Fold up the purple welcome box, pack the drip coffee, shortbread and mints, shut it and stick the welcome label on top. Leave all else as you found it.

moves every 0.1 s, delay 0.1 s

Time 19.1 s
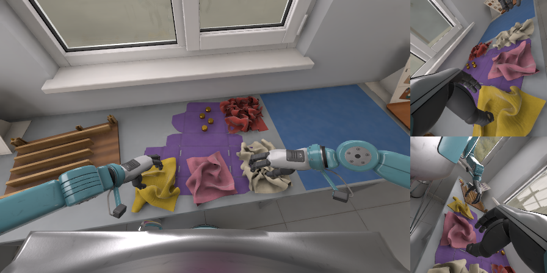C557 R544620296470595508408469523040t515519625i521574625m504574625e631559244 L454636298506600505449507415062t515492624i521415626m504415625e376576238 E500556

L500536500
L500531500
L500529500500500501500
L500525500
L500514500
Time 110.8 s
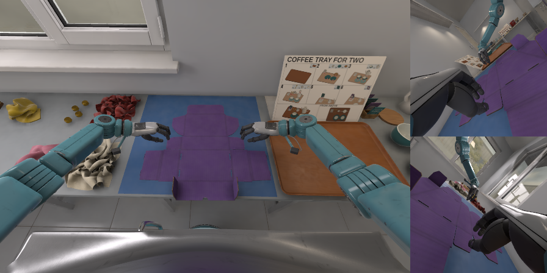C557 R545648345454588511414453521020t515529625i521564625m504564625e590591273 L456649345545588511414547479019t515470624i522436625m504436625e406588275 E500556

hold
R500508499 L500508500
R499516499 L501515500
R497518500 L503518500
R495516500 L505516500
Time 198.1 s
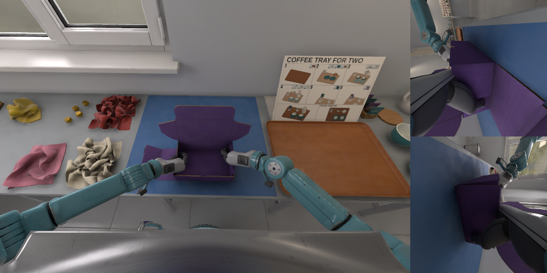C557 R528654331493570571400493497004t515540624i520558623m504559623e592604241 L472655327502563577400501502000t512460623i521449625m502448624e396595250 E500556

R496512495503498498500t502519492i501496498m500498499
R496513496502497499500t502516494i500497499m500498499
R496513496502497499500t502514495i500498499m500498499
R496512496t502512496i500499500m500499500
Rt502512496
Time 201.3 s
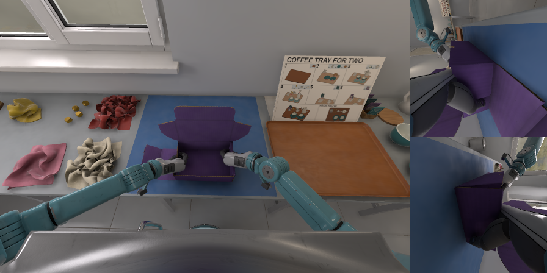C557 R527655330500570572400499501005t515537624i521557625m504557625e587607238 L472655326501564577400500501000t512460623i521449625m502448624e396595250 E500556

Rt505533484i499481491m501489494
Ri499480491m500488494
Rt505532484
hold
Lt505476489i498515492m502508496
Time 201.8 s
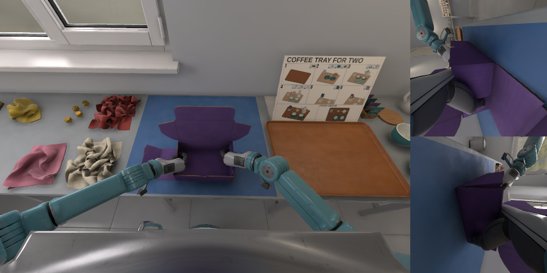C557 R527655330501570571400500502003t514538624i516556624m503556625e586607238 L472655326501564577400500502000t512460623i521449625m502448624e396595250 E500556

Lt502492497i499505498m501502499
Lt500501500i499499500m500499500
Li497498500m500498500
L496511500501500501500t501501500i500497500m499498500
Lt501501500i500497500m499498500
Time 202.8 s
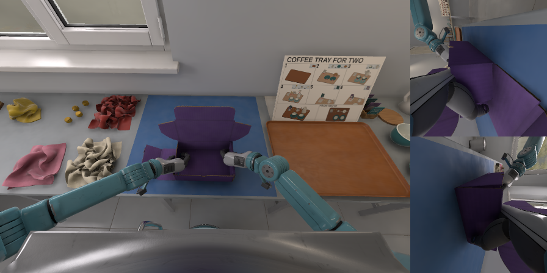C557 R527655330501571571400500502003t514538624i516556624m503556625e586607238 L472656326501566575400499501037t515482624i521429625m502430625e396594252 E500556

Lt502521498m502488500
Lt502513499i500495500
Lt502505499
Lt501498500
Lt499494500
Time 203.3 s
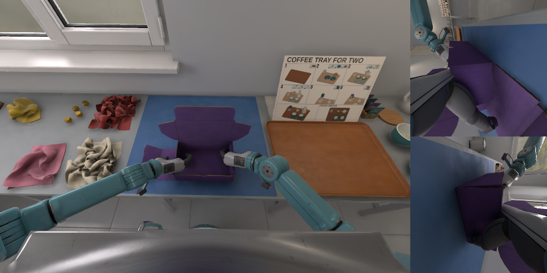C557 R527655330501571571400500502003t514538624i517556624m503556625e586607238 L472656326501566575400499501069t518502622i521418626m504418625e396595252 E500556

Lt498492501
Rt505532484i503480491 Lt498492501
Lt498493500
Lt498495500
R501507502 L498506500t498496500
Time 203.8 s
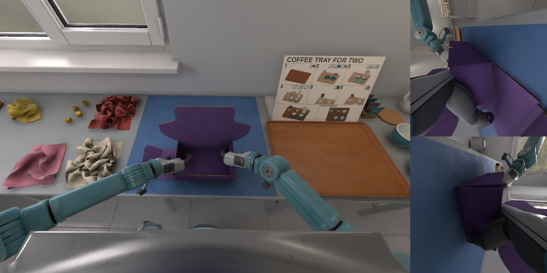C557 R527655330501570571400500502003t515538624i521556625m503556625e586607238 L472656326501566575400499501057t516490623i521418626m504418625e396595252 E500556

R501507501501500500500i499481491 L498497499502501499500t499497501
R500508501 L498487497499502498500
L500482494494504495500
L500485489489506494500
L499490486485506493500t500500501
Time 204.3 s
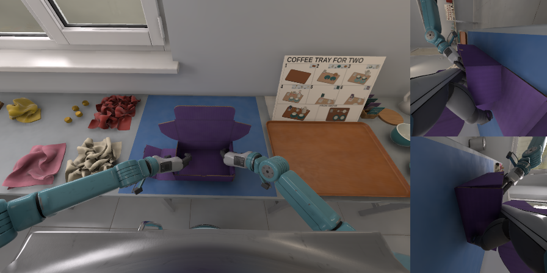C557 R527655330501570571400499502003t514538624i519556625m503556625e586607238 L472650323509572569400505507054t515488624i521418626m504418625e389586257 E500556

L500493485483505493500
L503496484482504494500
L507498484482503496500
L516499489487502497500t501500500
L523498495492501498500
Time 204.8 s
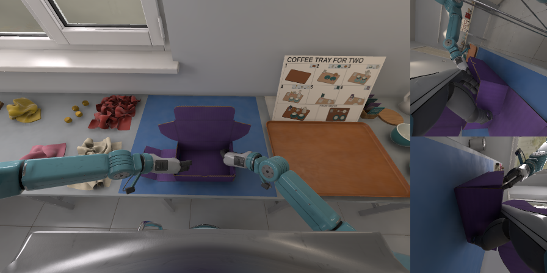C557 R527655330501570571400499502003t514538624i519556625m503556625e586607237 L475648314519586547402516510055t515488625i521418626m504418625e386573269 E500556

L510496499494502498500
L492493504494502497500
L481493507494501496500
L478493508495501496500
L474488511494501496500
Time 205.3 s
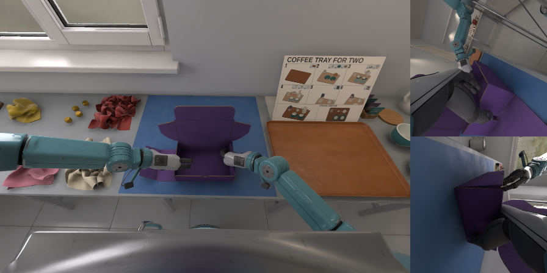C557 R527655330501570571400499502003t514538624i519556625m503556625e586607238 L475645314526589537403523511055t515488625i521418626m504418625e389562281 E500556

L467480519491501495500e510451521
L460478522490502495500e498465505
L454486517492503496500e488485492
L449496512495502498500e483499485
L447502509498501499500e481506480
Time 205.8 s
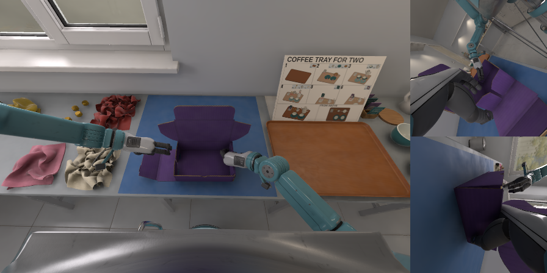C557 R527655330501570571400499502003t514538624i519556625m503556625e586607237 L455636322535591524406533510055t515488625i521418626m504418625e389542288 E500556

L454512506500501495500e485522480
L467528503500503489500e499545488
L481536501499504486500e512556494
L494529500500503488500e517549497
L502521500500502490500e518538497
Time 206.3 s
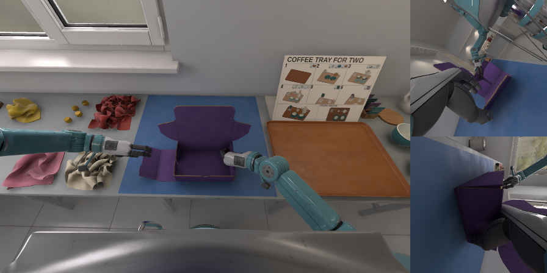C557 R527655330501570571400499502003t514538624i519556625m503556625e586607237 L437648323552583520414550515055t515488625i521418626m504418625e388563280 E500556

R501507501501500500500 L506517500500502491500e521533498
L512513500500501493500
L521507501
L527503501
L528501501
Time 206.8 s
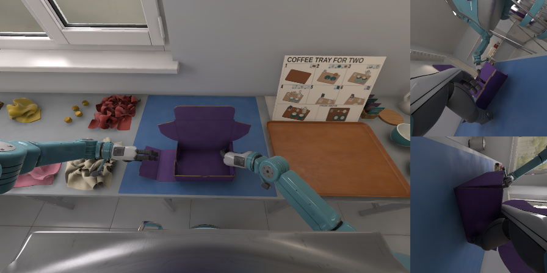C557 R527655330501570571400499502003t514538624i519556625m503556625e586607237 L445653323560577519420558516055t515488625i521418626m504418625e395573280 E500556

L526497501500500501500
L523488501500499503500
L519480501500499506500
L518476500500498508500
L520476501500498509500
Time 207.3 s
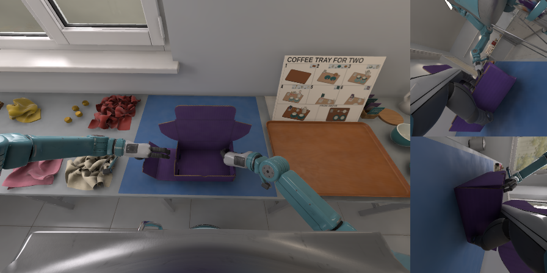C557 R527655330501570571400499502003t514538624i519556625m503556625e587607238 L456647323554581521416552515058t515492625i521418626m504418625e392567282 E500556

L524479501500497512500t500495499
L528482501500497513500t500494499
L530486501500497513500t500493499
L531489501499497512500t500493500
L531492501499497511500
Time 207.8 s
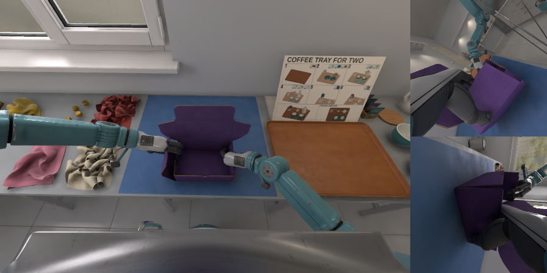C557 R527655330501570571400499502003t514538624i519556625m503556625e587607238 L469637324533591524406532510056t515490624i521418626m504418625e390552286 E500556

L517490502500498507500
L490482504
L466476505500501499500
L456477504499501497500
L453483503499501496500t500501500
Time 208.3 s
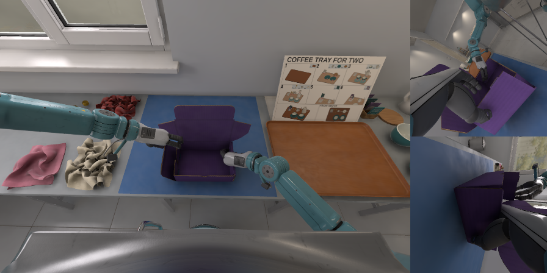C557 R527655330501570571400499502003t514538624i519556625m503556625e587607238 L463627325527593524404525508052t515485624i521418626m504418625e388538286 E500556

L451491503500501497500t500503500e474499472
L450499502500501498500e476510471
L449505501499501498500e480515472
L452512502e486520477
L457524501500500499500e494524487
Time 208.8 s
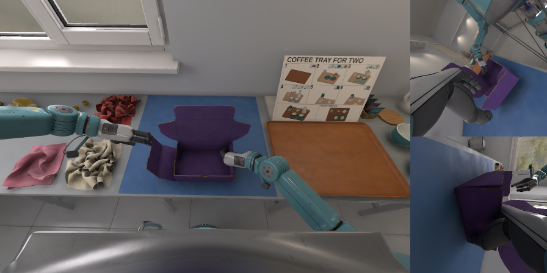C557 R527655330501570571400499502003t514538624i519556625m503556625e587607238 L437627326531592524405530509054t515488624i521418626m504418625e376543272 E500556

L469531501500500498500e502524497
L486531501500500498500e507523504
L499529501500501498500
L504525502
L504519502500500499500
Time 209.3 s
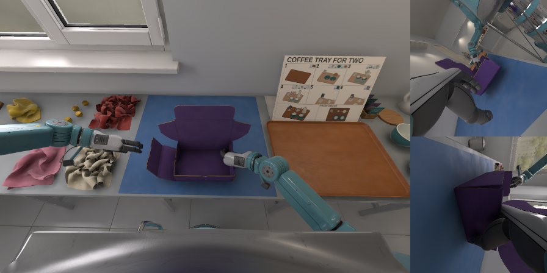C557 R527655330501570571400499502003t514538624i519556625m503556625e586607238 L429641325535591523406534510055t515488624i521418626m504418625e378553272 E500556

L503510501
hold
hold
hold
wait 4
L512500499500499499500
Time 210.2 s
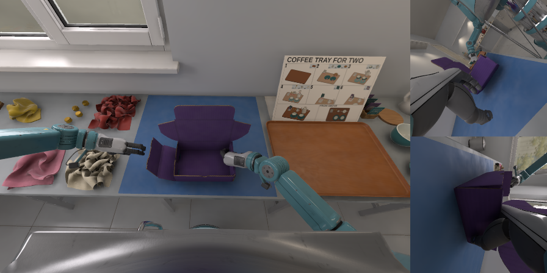C557 R527655330501570571400499502003t514538624i519556625m503556625e586607238 L430644326536591523407534510055t515488624i521418626m504418625e381557274 E500556

L524499497500499498500
L533497498500500496500
L538493501500501494500
L540491504500502493500
L540490507500502492500
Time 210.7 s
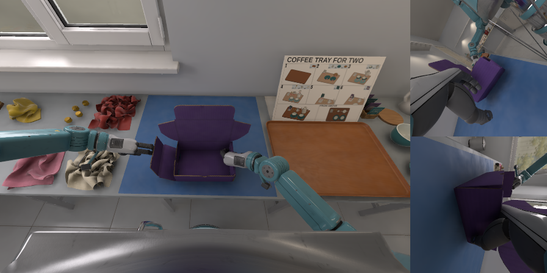C557 R527655330501570571400499502003t514538624i519556625m503556625e586607238 L443643325540588524409539510054t515488624i521418626m504418625e382558275 E500556

L541493508500502492500
L540497508500502492500
L534503501500503489500
L526508494500503487500
L524511494500502492500e516519504
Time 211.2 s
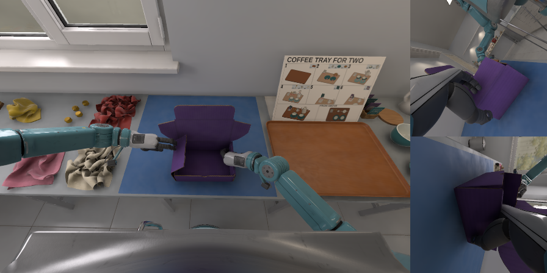C557 R527655330501570571400499502003t514538624i519556625m503556625e586607238 L466640326558579521418556515054t515488624i521419626m504418625e392568280 E500556

L525512498501500499500i500498499e514510507
L521511501502498508500
L513509501503496515500
L507505502505494517500i501500500
L505504502507494517500
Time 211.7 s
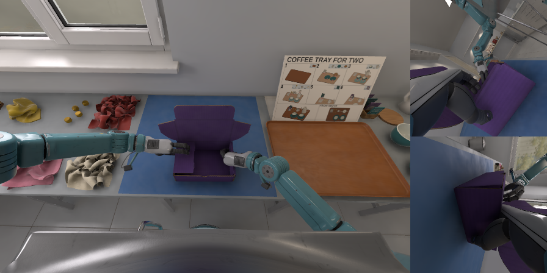C557 R527655330501570571400499502003t514538624i519556625m503556625e586607238 L475644326552582524415550515055t515488624i521417625m504418625e395568283 E500556

L503504503509494517500i501501501
L500505505510494516500i500502501
L498506507511494514500
L497507508512494513500i500503500
L496508506514494511500
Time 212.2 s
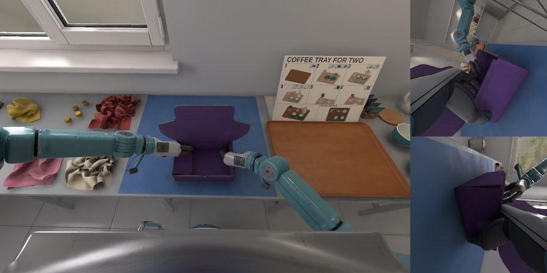C557 R527655330501570571400499502003t514538624i519556625m503556625e586607238 L475647328524587543403522510055t515488624i521417625m504418625e393564284 E500556

L494510504516495508500i500503500
L491513505518496506500
L490515506518496504500
L493510504511497502500i499505500
L496505502504499501500
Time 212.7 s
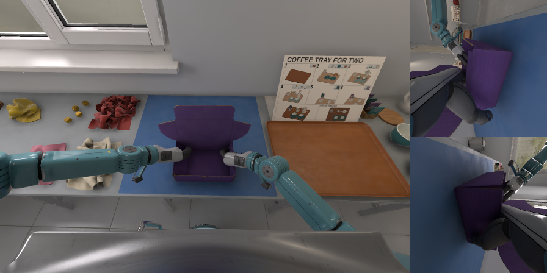C557 R527655330501570571400499502003t514538624i519556625m503556625e586607238 L472652331508572569400506505055t515488624i521418625m504418625e391579271 E500556

hold
Li500504500
hold
Le500504495
Le500508491
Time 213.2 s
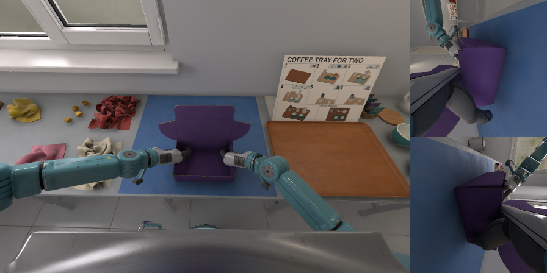C557 R527655330501570571400499502003t514538624i519556625m503556625e586607238 L471652331507571571400505505055t515488624i521418625m504418625e391579271 E500556

Le500509490
Li500505500e501509490
Le501509489
Le502510489
Le502510488
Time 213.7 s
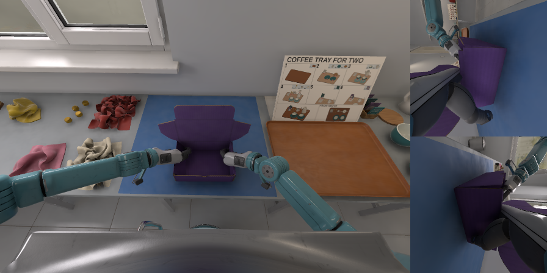C557 R527655330501570571400499502003t514538624i519556625m503556625e586607238 L471652331507571570400505505055t515488624i521418626m504418625e391583266 E500556

Le503510488
Le503511487
Le504512486
Le506513485
Le508515483
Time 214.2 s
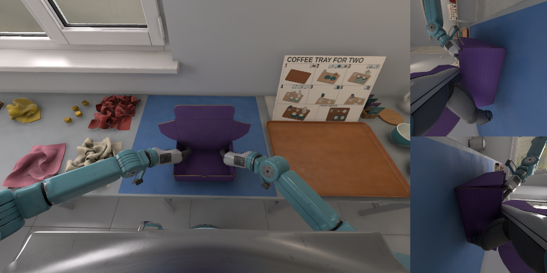C557 R527655330501570571400499502003t514538624i519556625m503556625e586607238 L471652331507571570400505505055t515488624i521418626m504418625e393589259 E500556

Le510517481
Le514518478
Le518520476
L500501501e522521475
Le520518480
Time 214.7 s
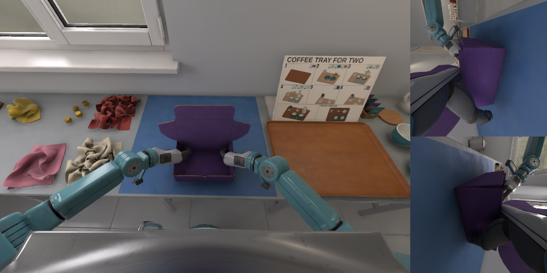C557 R527655330501570571400499502003t514538624i519556625m503556625e586607238 L471652331507571570400505505055t515488624i521419626m504418625e402600246 E500556

L499501501
hold
Li500503499
hold
Lt500497500i500502499m500502500
Lt500495500i500501500m500505500
L500501500501500500500i500501500
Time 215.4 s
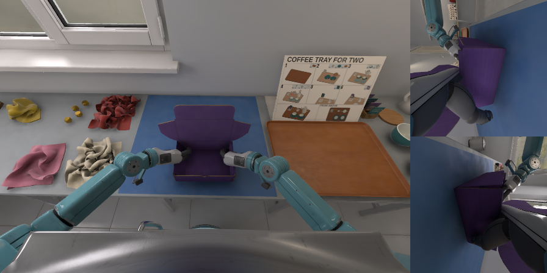C557 R527655330501570571400499502003t514538624i519556625m503556625e586607237 L471652331507571570400505505054t515487624i521418625m504419625e404602244 E500556

L500502500t500496500i500501500m500505500
L499502500501501499500t500496500m500505500
L499502500t500496500m500499500
L499503500m500499500
L499503500500501500500t500497501
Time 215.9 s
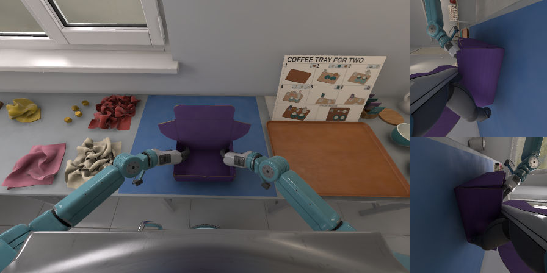C557 R527655330501570571400499502003t514538624i519556625m503556625e586607237 L471652331508569572400506506046t515481624i521417625m504423625e403601244 E500556

Lt500497500
L499503500500501500500t500497500i501501501
L499504500500501499500t500496500
hold
L499504500t500497500i500499500
